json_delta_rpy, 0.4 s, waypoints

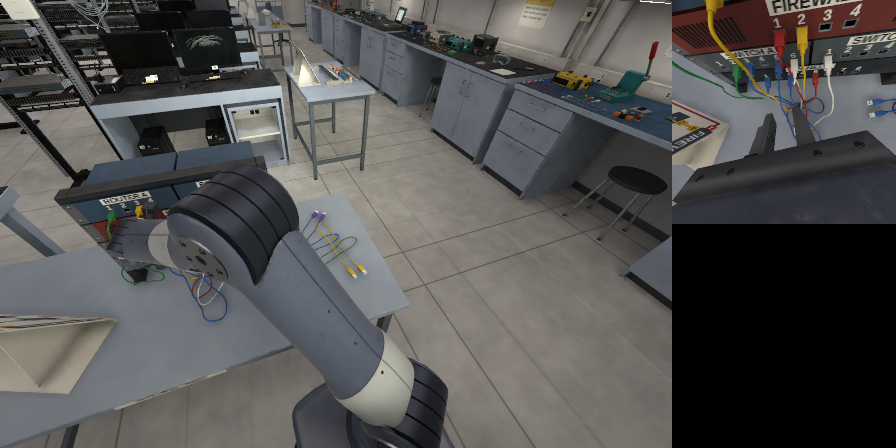R 560 387 220, 58 13 -81, 23 -97 0, 26. Base. Head -20 45. Camera 17 127 753, 66 -24 -71, -34 -94 0

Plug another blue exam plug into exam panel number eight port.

{"arm": {"position": {"x": 13.6, "y": -146.1, "z": -10.2}, "rotation": {"roll": -0.2, "pitch": 1.1, "yaw": 25.2}}, "base": {"forward": 0.0, "left": -0.1, "turn_left": 0.0}}
